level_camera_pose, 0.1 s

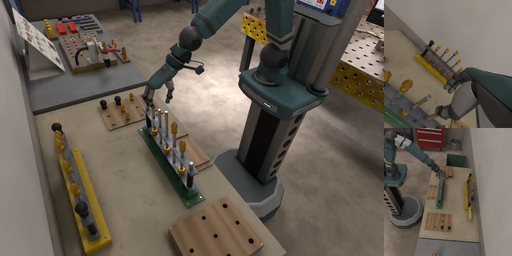R -85 535 688, -3 100 1, -87 -3 -49, 42, tips 15 18 124, 24 75 125, 7 76 125. Base. Camera 837, 4 69 72, 100 -5 0
R479634422497600501413497451042t500500500i500500500m500500500 B500500500

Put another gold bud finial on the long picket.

R470638433497600501408497460043t500499500
